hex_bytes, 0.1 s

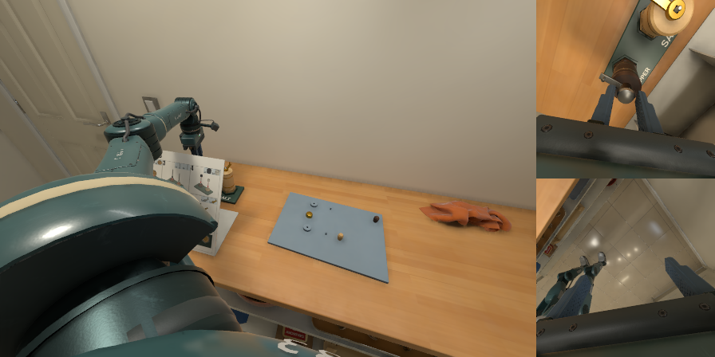R 636 187 -239, 0 100 0, 68 0 -73, 110. L -278 411 671, 0 100 -1, 0 -1 -100, 31. Base. Head 47 37. Camera 1441, 0 60 80, 100 0 0

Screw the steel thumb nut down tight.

8008008008008008000007FC7F78068027E657AB86800800800800800
